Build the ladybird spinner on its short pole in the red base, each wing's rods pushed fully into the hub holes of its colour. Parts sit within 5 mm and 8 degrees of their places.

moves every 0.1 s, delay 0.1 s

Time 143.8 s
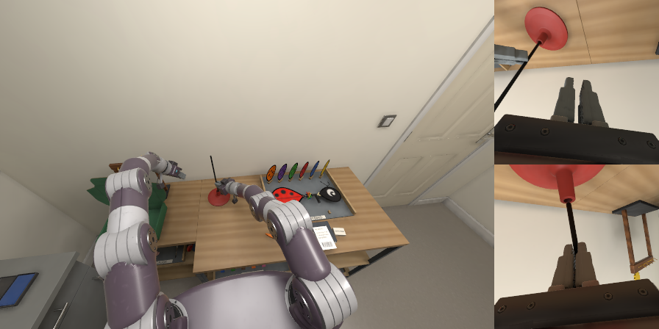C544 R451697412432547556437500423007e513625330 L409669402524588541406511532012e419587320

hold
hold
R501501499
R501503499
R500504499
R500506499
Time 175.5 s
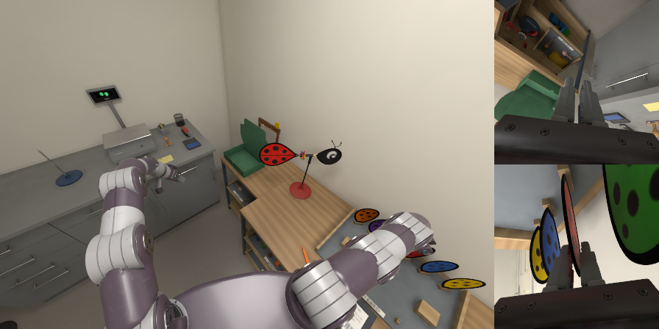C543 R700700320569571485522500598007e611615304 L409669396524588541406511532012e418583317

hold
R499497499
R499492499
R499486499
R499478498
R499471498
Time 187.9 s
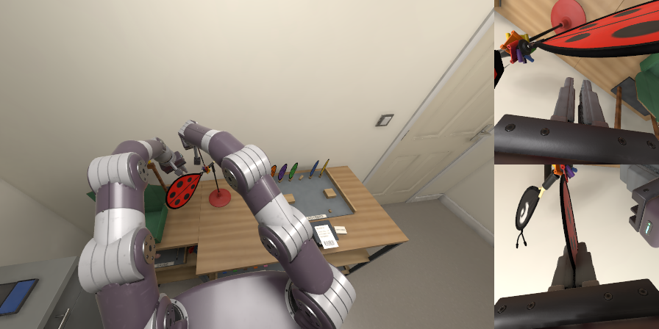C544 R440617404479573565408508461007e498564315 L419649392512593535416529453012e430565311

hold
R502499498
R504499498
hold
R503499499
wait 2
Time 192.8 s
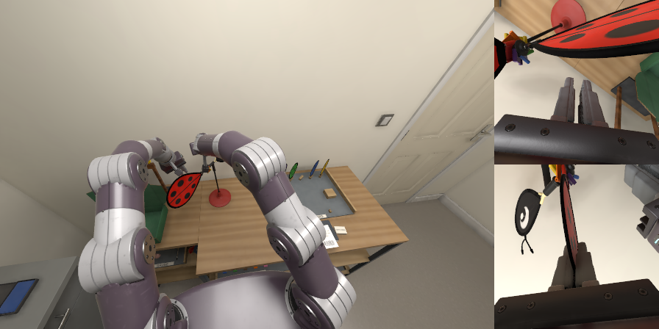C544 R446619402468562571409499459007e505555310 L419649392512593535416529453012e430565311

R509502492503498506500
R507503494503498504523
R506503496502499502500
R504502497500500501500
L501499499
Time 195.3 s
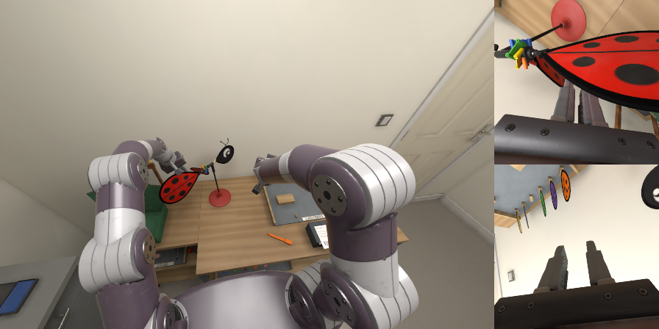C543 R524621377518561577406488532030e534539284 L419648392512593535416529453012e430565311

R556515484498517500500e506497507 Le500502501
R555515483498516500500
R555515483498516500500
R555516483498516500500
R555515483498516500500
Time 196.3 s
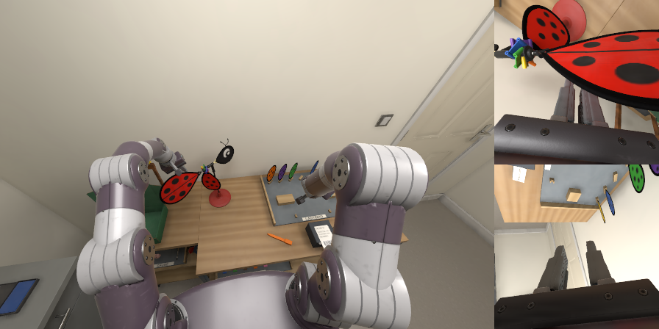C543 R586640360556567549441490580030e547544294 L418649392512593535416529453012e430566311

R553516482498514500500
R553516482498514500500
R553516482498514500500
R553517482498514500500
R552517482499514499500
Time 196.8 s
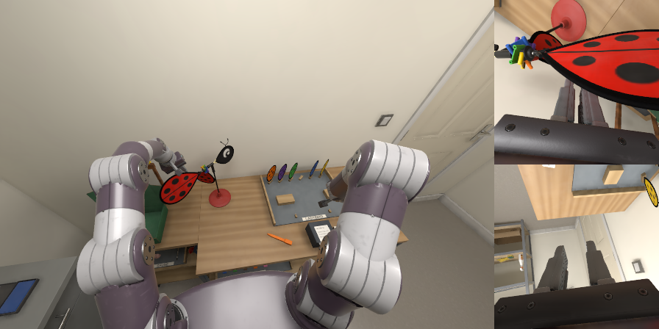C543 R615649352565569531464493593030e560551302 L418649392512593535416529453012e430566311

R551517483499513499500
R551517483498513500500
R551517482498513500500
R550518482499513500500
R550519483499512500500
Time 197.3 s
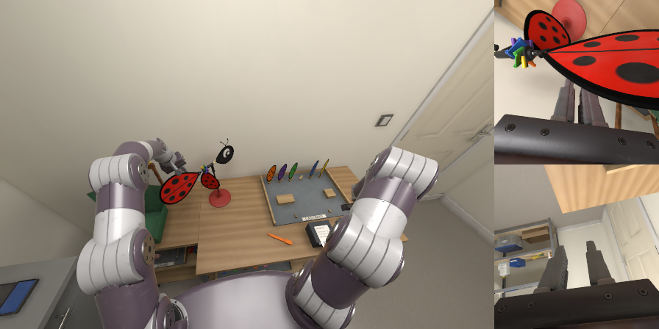C543 R643659344570570512487496599030e578562308 L418649392512593535416528453012e429566311

R550519483498512500500
R549520483498512500500 L499498497
R548521483499512499500 L497496495
R544522484499511499500 L495492492
R539523486499510500500 L494489488
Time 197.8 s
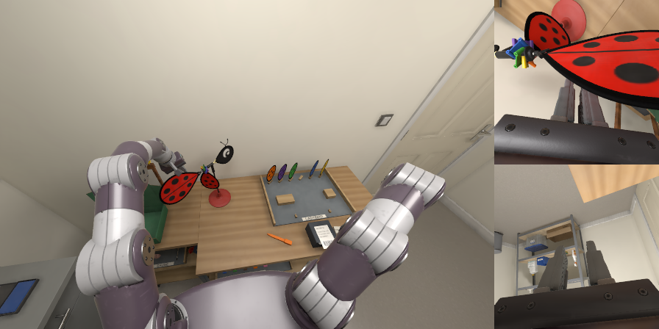C543 R670671336570571494510499599030e595578311 L418648391512593535416528453012e429564309

R528521489499508500500 L494490488
R516516493500505499500 L496493491
R507509496500502499500 L497496494
hold
hold
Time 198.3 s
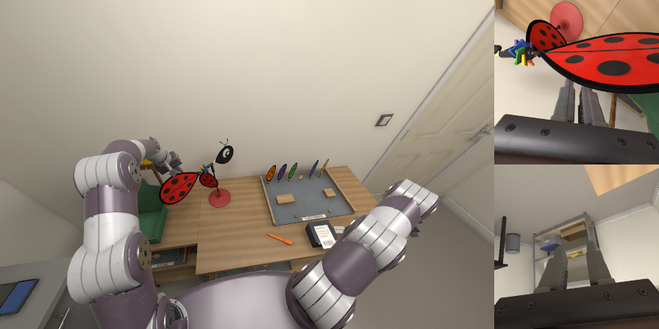C543 R680680332569571486520500598030e600589312 L416644387512593535416528453012e428561306

hold
hold
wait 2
R498499499 L498499498
R497498499
L498499499
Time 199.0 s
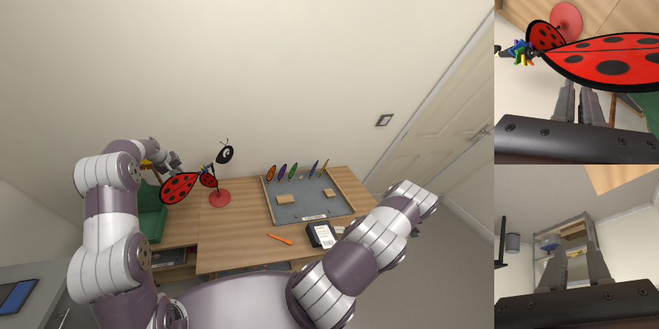C543 R680680332569571486520500598030e600589312 L416644386512593535416528453012e428561306

hold
hold
hold
B499499505
B496496513
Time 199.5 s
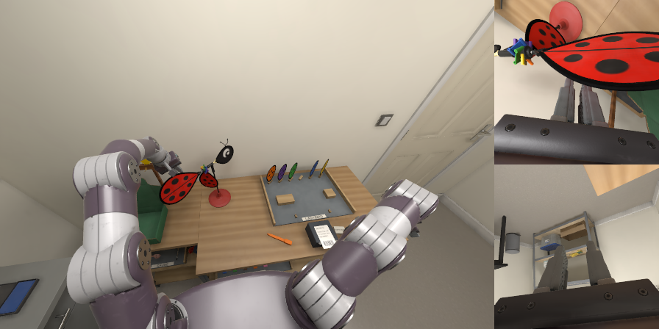C543 R680680332569571486520500598030e600589312 L416644387512593535416528453012e428561306

B493493522
B491491530
B489488539
B486485547
B484483555
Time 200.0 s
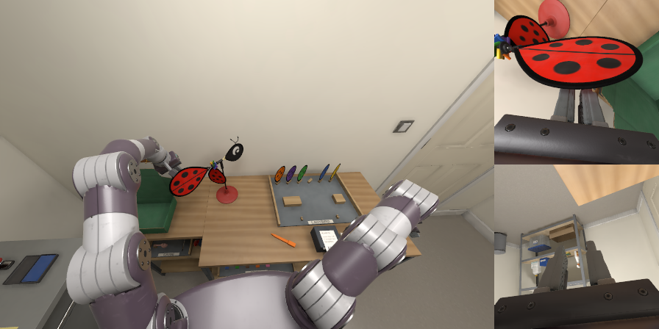C543 R680679332569571486520500598030e601589310 L416644387512593535416528453012e429561308

B483481561
B482479567
B481478571
B479477575
B478476578
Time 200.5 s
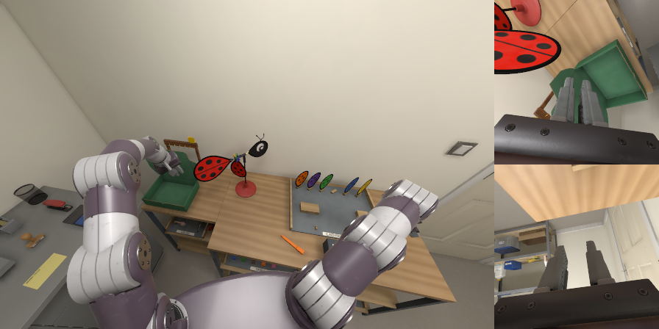C543 R680680332569571486520500598030e601589312 L416644387512593535416528453012e429561306

B478475580
B478474580
B478475580
B479475579
R499499499 B479476576
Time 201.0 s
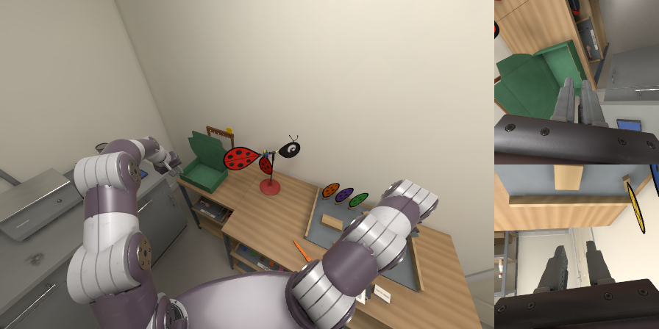C543 R680680333569571486520500598030e601589310 L416644387512593535416528453012e429561310

B480477573
B481479568
B483481562
B484483556
B486485550
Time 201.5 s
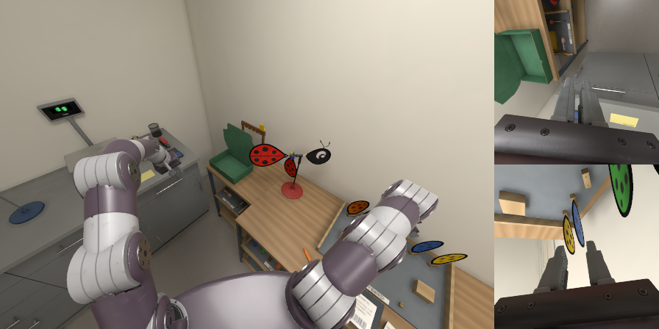C543 R680680333569571486520500598030e601589311 L416644387512593535416529453012e428561309

B488487542
B491490533
B493493524
B495495516
hold
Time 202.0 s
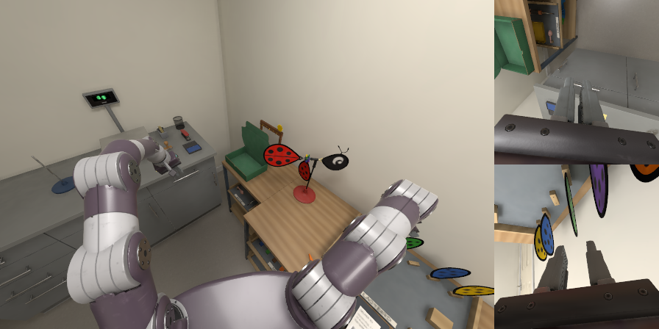C543 R680680333569571486520500598030e600589312 L415644387512593535416528453012e428561307

hold
hold
hold
hold
hold
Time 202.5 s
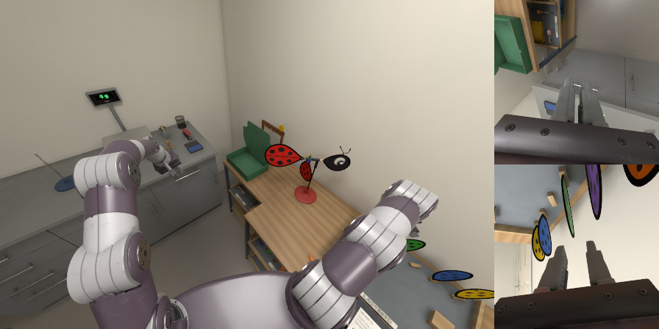C544 R680680332569571486520500598030e600589312 L416644387512593535416528453012e428561306

R502504497
R505510495
R509518493
R513525491500501500500
R516527491
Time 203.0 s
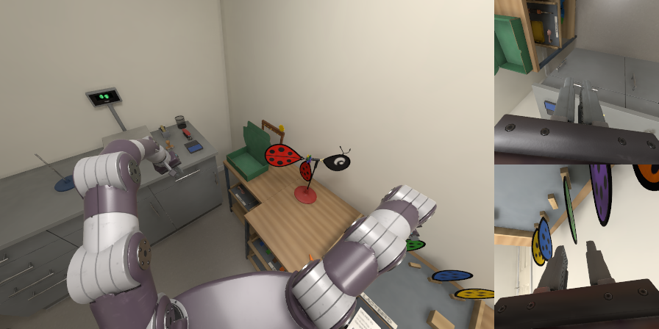C543 R684686330569571485520500598030e603593311 L416644387512593535416528453012e429561306

R517525491500500499490
R516521493
R515516494
R512511496501500500500
R508507497
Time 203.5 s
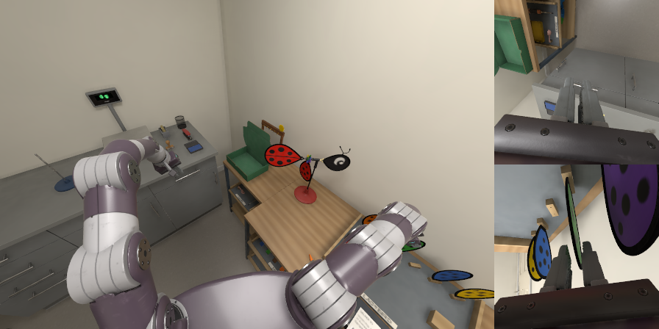C543 R692699327569571485521501598020e607610309 L415644387512593535416528453012e428561306

hold
R500499499
hold
R499499499500500499480
hold
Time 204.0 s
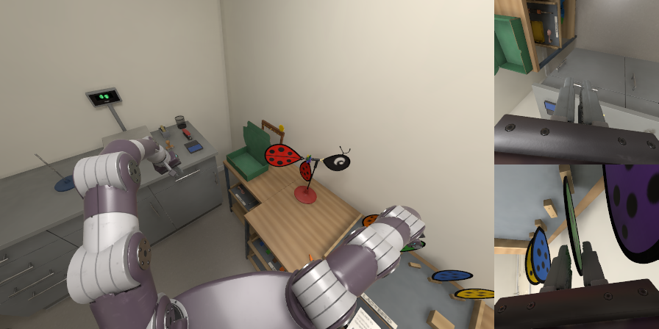C543 R694700327569571485521500598018e608614308 L416644387512593535416528453012e428561306

R499499499500500500500
hold
R499498498
R499493498
R499485498
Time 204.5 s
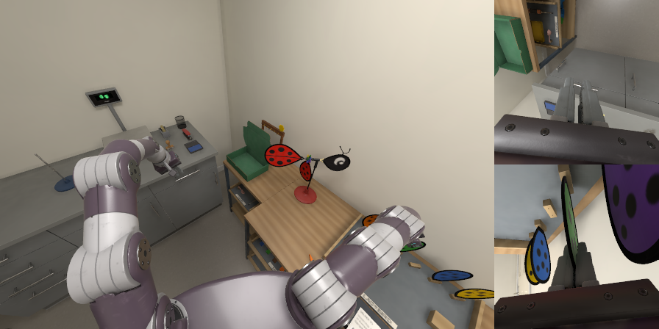C543 R694699327569571485521500598007e608613308 L416644387512593535416528453012e428561306

R499477498
R499471498
R499461499
R499452499
R498447499
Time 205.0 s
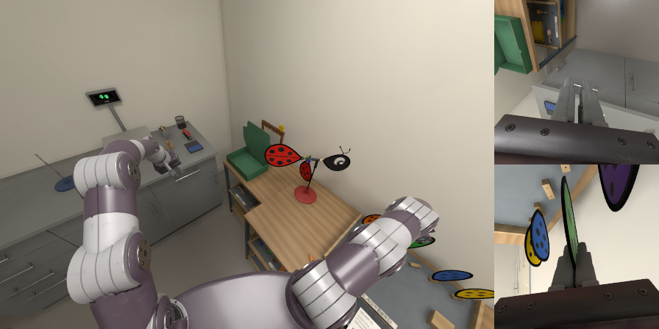C543 R694684327569571485521500598007e607602308 L415644387512593535416528453012e428561306

R499445498
R499447498
R499452498
R499466499
R499478499
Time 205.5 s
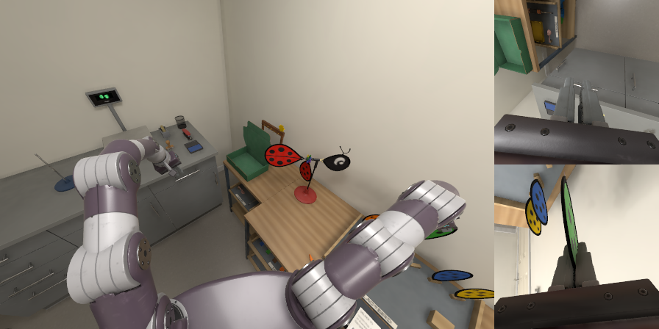C543 R694656327569571485521500598007e603580305 L416644387512593535416528453012e428561307

R499490499
hold
hold
R499498498 B501501498
R499498498 B503503492
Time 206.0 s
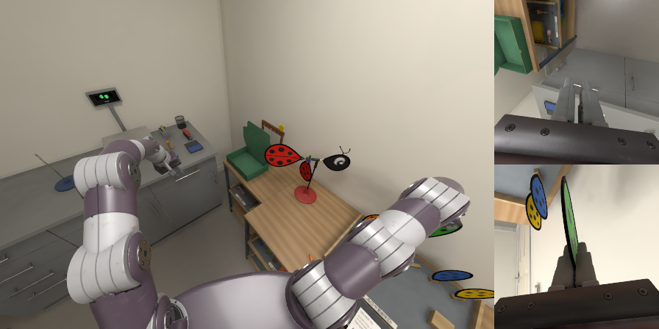C543 R694654327569571485521500598007e602578305 L415644387512593535416528453012e428561307

B506506483
B509509474
B512512465
B514515457
B517517450
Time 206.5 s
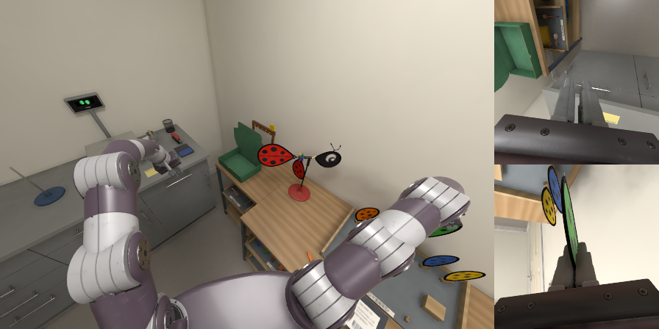C543 R694654327569571485521500598007e602578305 L415644387512593535416528453012e428561307

B520519443
B522521436
B524523431
B526524427
B527525424
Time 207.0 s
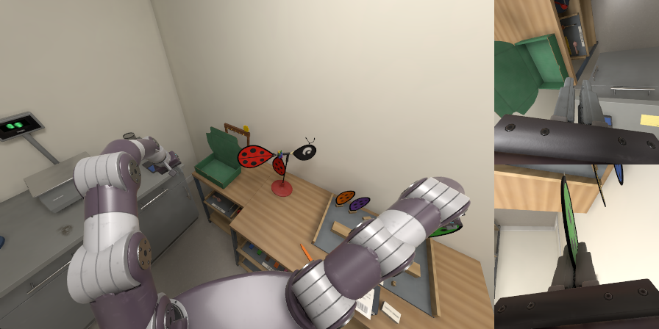C543 R694654327569571485521500598007e602578307 L415644387512593535416528453012e428561304

B528526421
B528526420
B528526419
B528526420
B528526422
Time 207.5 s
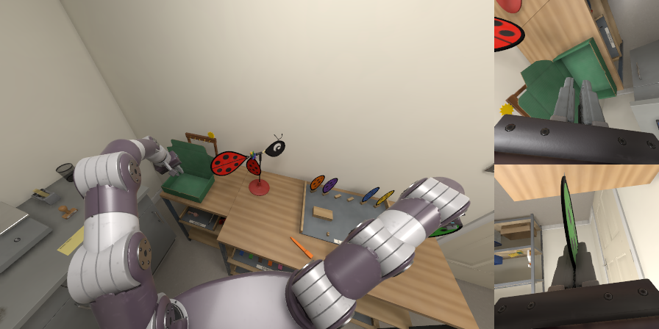C543 R694654327569571485521500598007e602579305 L416644387512593535416528453012e428561307

B527525425
B525524428
B523523433
B521521439
B519518445
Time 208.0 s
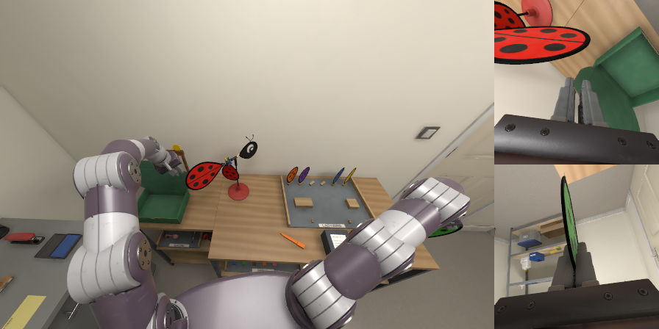C543 R695654327569571485521500598007e602578304 L416644387512593535416528453012e429561306

B517516452
B514514460
B511511468
B508508476
B505505485
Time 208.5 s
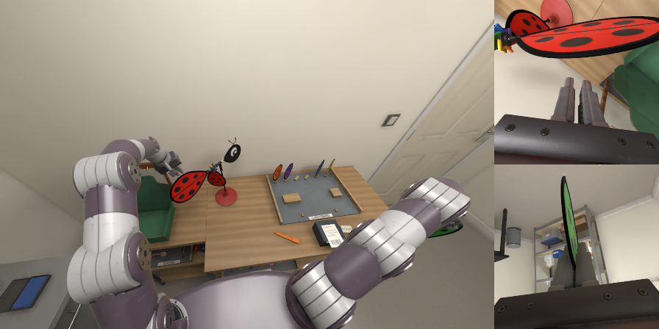C544 R695654326569571485521500598007e602578305 L416644386512593535416528453012e429561305

hold
hold
hold
hold
hold
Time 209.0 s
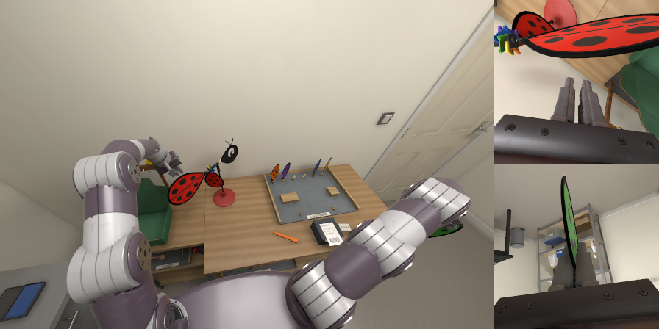C543 R694654327569571485521500598007e602578305 L416644387512593535416528453012e428561307

R493496501500499500500 L501501501500501500500
R486493503500496500500 L504502503500502500500
R475489507500493500500 L505502504500502500500
R463487511500491500500 L505503504500502500500
R454486514500489500500 L504502504501502500500
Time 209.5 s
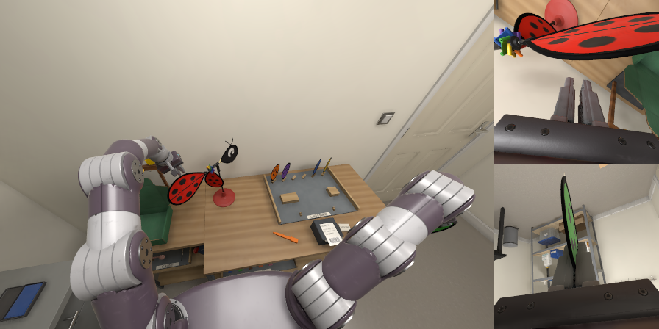C543 R684650330571570492512500599007e595569304 L418645389513593534415528455012e429563308

R450486515500488500500 L504502505501502500500
R449487515500488500500 L505503504500502499500
R448489516500487500500 L505503504500503499500
R448489516500487501500 L505502505
R448489516500487501500 L506502505500502500500
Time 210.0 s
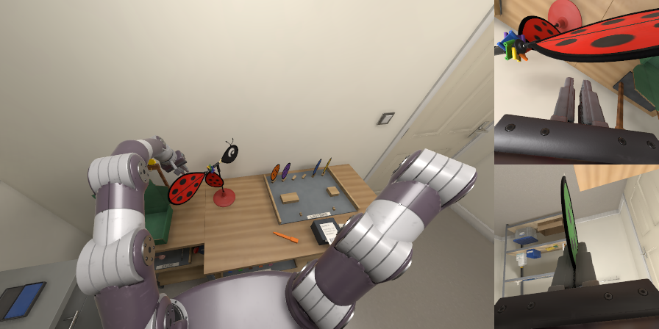C543 R657643339571570509488500599007e578554301 L421647392515593534413529459012e430566311

R448490516500487500500 L506502504500502500500
R448490516500488500500 L505502504500502500500
R448489516500488500500 L505502504501503500500
R448489517500487500500 L505502505501503500500
R448490517500487500500 L505503504500502500500
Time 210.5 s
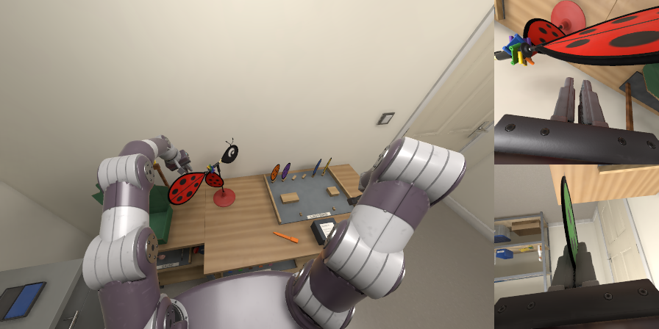C543 R629637349568569525465500594007e562545297 L425649395516593533411529464012e431569314

R448490516500487500500 L504502503500501500500
R448490516500487500500 L503500502501501500500
R448490516500487501500
R448490517500487501500
R447490517501487500500
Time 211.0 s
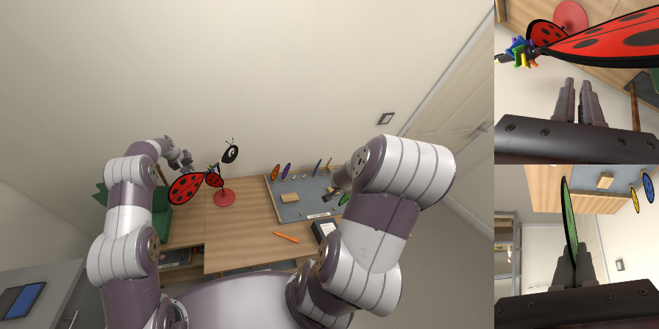C543 R601632358560569541444501583007e549540291 L426650397517593533411529465012e432570315

R447490517501487500500
R447490517500487500500
R447490517500487500500
R447491516500487500500
R447490516500487500500
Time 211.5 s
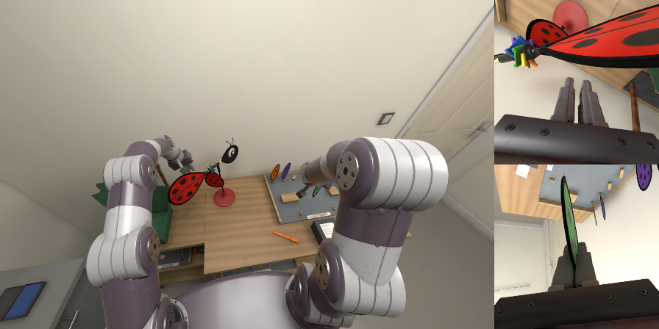C543 R574628366551568553427501569007e542538288 L426650397517593533411529465012e432570315

R447490517500487500500
R447490517501487500500
R447490516501486500500
R446490516500486500500
R446491516500487500500
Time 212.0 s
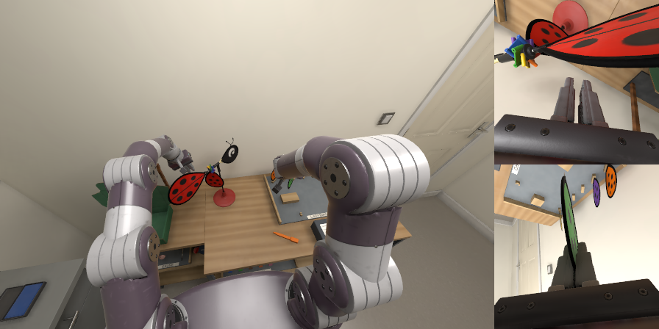C543 R546623374538567564413502550007e536537287 L426650397517593533411529465012e432570315

R446491517500487500500
R446491516500487500500
R446490516501487500500
R447490516501487500500
R447491515500487500500
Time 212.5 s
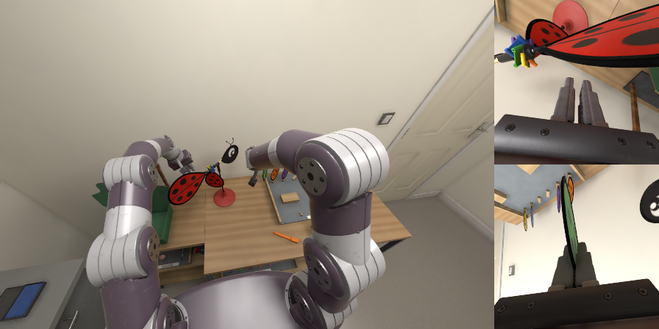C543 R514618384521567571403503526007e528538292 L426650397517593533411529465012e432570315

R446490515500487500500
R446491516501487501500
R446491516501487501500
R446491515501487500500
R446491515501487500500
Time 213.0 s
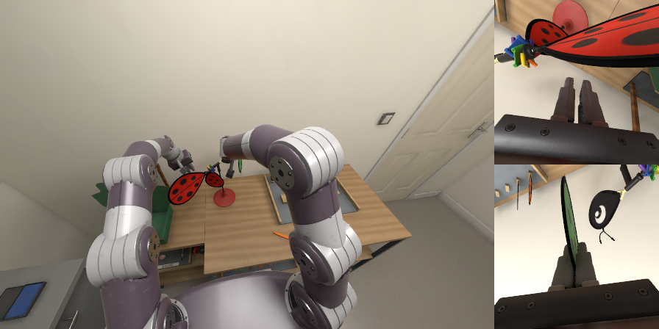C543 R487614392506567574400503505007e520542297 L426650397517593533411529465012e432570315

R446491515501487500500
R446492514501487500500
R447493514501488500500
R449494514501488500500
R459498511500489500500
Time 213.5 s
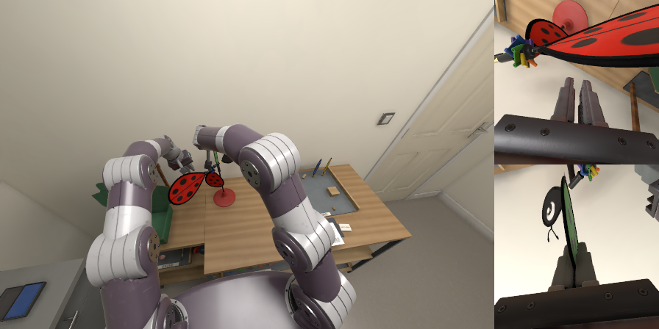C543 R458611400490567573402504483007e509550305 L426650397517593533411529465012e432569314

R471502508500492500500
R485506504501495501500
R496509501501498501500
R502506499
R502502499
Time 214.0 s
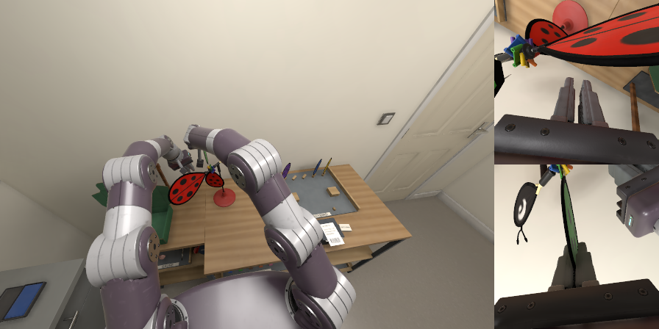C544 R447614403483567572404504473007e502557310 L426650396517593533411529465012e432569314

hold
hold
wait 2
R503498499
L503499499
R503499499
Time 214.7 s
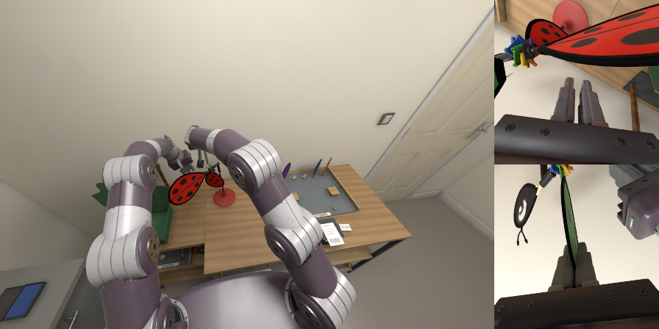C544 R447614403483567572404504473007e502557310 L426650396517593533411529465012e432569314

hold
hold
hold
R503501498
R504503498
R505504499
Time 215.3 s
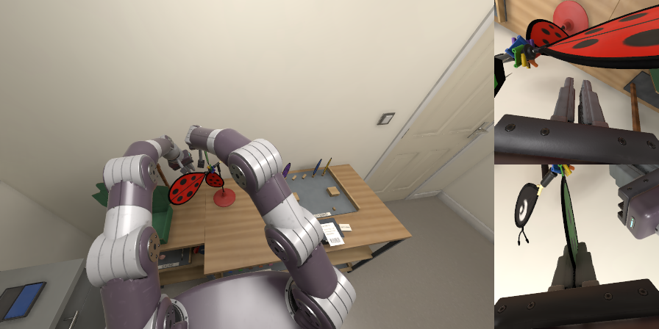C544 R448615403483567572404504473007e503556310 L427650397517593533411529465012e433569314

R504504499
hold
hold
hold
R501501499
R502502499
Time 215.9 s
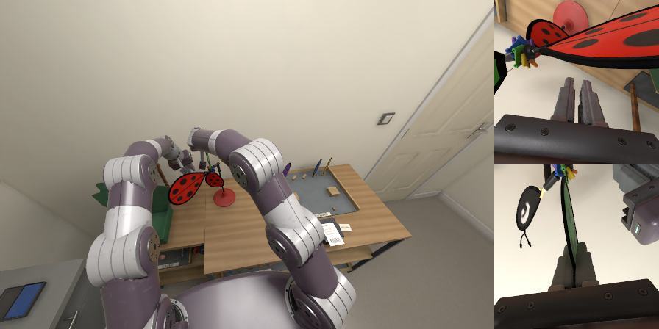C544 R449616403483567572404504473007e503557311 L427650397517593533411529465012e433569314

R502502499500501500500
R501502499
R501503499500500500500
R501503499
hold
